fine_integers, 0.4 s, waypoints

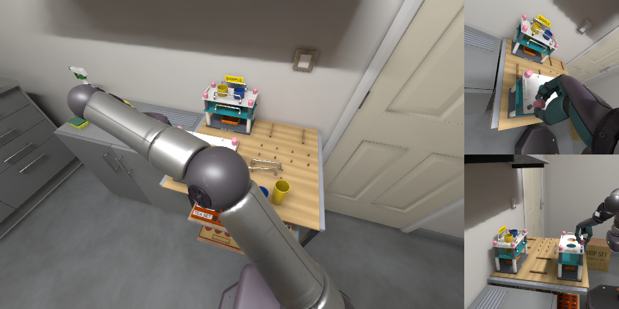R 380 535 1085, 3 -2 -100, 87 -50 3, 15, tips 15 30 124, 24 59 125, 6 61 125, -10 43 56, -22 42 51. Base. Camera 17 179 1516, 64 19 -75, 28 -96 0
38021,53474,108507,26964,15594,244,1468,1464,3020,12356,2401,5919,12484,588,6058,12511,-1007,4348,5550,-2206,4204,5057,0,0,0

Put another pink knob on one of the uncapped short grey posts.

38166,53502,107605,26965,15604,243,0,1501,4172,12039,2293,5403,12382,578,5426,12267,-1022,4375,5537,-2169,4204,5051,-1,-2,0
